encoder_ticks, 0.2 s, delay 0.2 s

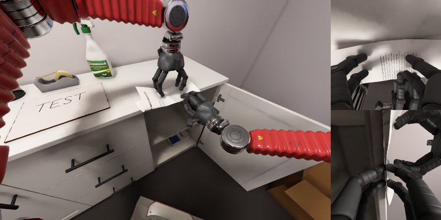R joints 101 38 -110 125 -33 -47 112, 584 40 823, 71 70 0, 0 0 100, 0, tips 18 -6 148, 18 7 148, -18 7 148, -18 -8 148. L joints 139 26 -115 91 -61 81 10, 580 113 858, 0 0 -100, 69 -72 0, 73, tips 18 45 147, 18 -44 146, -18 -44 146, -18 44 146. Torso joints 197. Head 16 44. Camera 190 23 1119, 69 20 -70, 28 -96 0
3193,2481,801,3467,1677,1511,3326,0,18,-6,148,18,7,148,-18,7,148,-18,-8,148,3628,2340,740,3083,1357,2971,2164,73,18,45,147,18,-44,146,-18,-44,146,-18,44,146,197,2230,2549

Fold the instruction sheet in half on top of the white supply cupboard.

3193,2482,801,3467,1677,1511,3326,0,18,27,124,18,-38,112,-18,-38,112,-18,37,113,3648,2335,735,3062,1380,2987,2148,47,18,35,147,18,-25,146,-18,-25,146,-18,25,146,197,2230,2550
